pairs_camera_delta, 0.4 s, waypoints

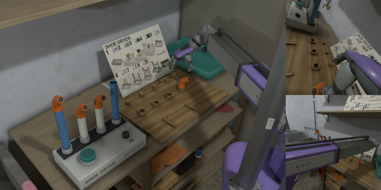R 194 -135 1445, 0 81 59, -100 -1 2, 81, tips 15 0 122, 24 95 122, 6 95 123, -9 31 78, -18 32 70. Base. Camera 918, 0 -80 -60

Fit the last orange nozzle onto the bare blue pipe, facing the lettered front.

position x=+20 y=+7 z=+38 rotation rx=+0.3 ry=+0.2 rz=-0.1 grip=+1 thumb thumb_x=+0 thumb_y=+0 thumb_z=+0 index index_x=+0 index_y=+0 index_z=+0 middle middle_x=+0 middle_y=+0 middle_z=+0 ring ring_x=+0 ring_y=+0 ring_z=-1 little little_x=+0 little_y=+0 little_z=+1 | base forward=+0 left=+0 turn_left=+0.0
